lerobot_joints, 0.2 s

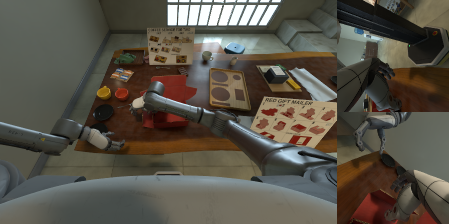R joints 44 9 -61 92 48 -64 -17, 525 168 113, 9 -1 -100, -1 100 -2, 59, tips 12 13 134, 25 88 135, 7 88 135, -12 89 132. L joints 68 82 -138 125 27 14 -54, 357 290 110, 50 -35 -79, 67 74 10, 64, tips 12 -11 134, 25 -91 135, 7 -91 135, -11 -92 131. Torso joints 822. Base. Head 0 57. Camera 125 3 756, 54 0 -84, 0 -100 0
{"right_j1.pos": 43.7, "right_j2.pos": 9.3, "right_j3.pos": -61.1, "right_j4.pos": 92.2, "right_j5.pos": 48.0, "right_j6.pos": -63.6, "right_j7.pos": -17.2, "right_grip.pos": 57, "right_thumb_x.pos": 12.4, "right_thumb_y.pos": 13.1, "right_thumb_z.pos": 134.1, "right_index_x.pos": 24.6, "right_index_y.pos": 88.0, "right_index_z.pos": 135.4, "right_middle_x.pos": 6.5, "right_middle_y.pos": 88.3, "right_middle_z.pos": 135.1, "right_ring_x.pos": -11.6, "right_ring_y.pos": 88.5, "right_ring_z.pos": 131.6, "left_j1.pos": 68.1, "left_j2.pos": 81.8, "left_j3.pos": -137.7, "left_j4.pos": 125.5, "left_j5.pos": 27.2, "left_j6.pos": 13.8, "left_j7.pos": -54.4, "left_grip.pos": 62, "left_thumb_x.pos": 12.1, "left_thumb_y.pos": -10.8, "left_thumb_z.pos": 133.9, "left_index_x.pos": 25.3, "left_index_y.pos": -91.2, "left_index_z.pos": 135.3, "left_middle_x.pos": 6.8, "left_middle_y.pos": -90.9, "left_middle_z.pos": 135.5, "left_ring_x.pos": -10.9, "left_ring_y.pos": -91.6, "left_ring_z.pos": 131.5, "t1.pos": 821.6, "forward.pos": 0.0, "left.pos": 0.0, "turn_left.pos": 0.0, "pan.pos": 0.0, "tilt.pos": 57.2}

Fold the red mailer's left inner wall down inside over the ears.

{"right_j1.pos": 44.4, "right_j2.pos": 13.1, "right_j3.pos": -59.0, "right_j4.pos": 97.7, "right_j5.pos": 50.5, "right_j6.pos": -66.8, "right_j7.pos": -16.3, "right_grip.pos": 57, "right_thumb_x.pos": 11.9, "right_thumb_y.pos": 12.7, "right_thumb_z.pos": 134.0, "right_index_x.pos": 24.6, "right_index_y.pos": 88.1, "right_index_z.pos": 135.3, "right_middle_x.pos": 6.5, "right_middle_y.pos": 88.7, "right_middle_z.pos": 135.0, "right_ring_x.pos": -11.6, "right_ring_y.pos": 88.5, "right_ring_z.pos": 131.5, "left_j1.pos": 68.1, "left_j2.pos": 81.8, "left_j3.pos": -137.6, "left_j4.pos": 125.5, "left_j5.pos": 27.2, "left_j6.pos": 13.7, "left_j7.pos": -54.4, "left_grip.pos": 62, "left_thumb_x.pos": 11.6, "left_thumb_y.pos": -11.2, "left_thumb_z.pos": 133.9, "left_index_x.pos": 25.3, "left_index_y.pos": -91.4, "left_index_z.pos": 135.3, "left_middle_x.pos": 6.8, "left_middle_y.pos": -91.0, "left_middle_z.pos": 135.5, "left_ring_x.pos": -10.9, "left_ring_y.pos": -91.7, "left_ring_z.pos": 131.5, "t1.pos": 821.6, "forward.pos": 0.0, "left.pos": 0.0, "turn_left.pos": 0.0, "pan.pos": 0.1, "tilt.pos": 57.1}
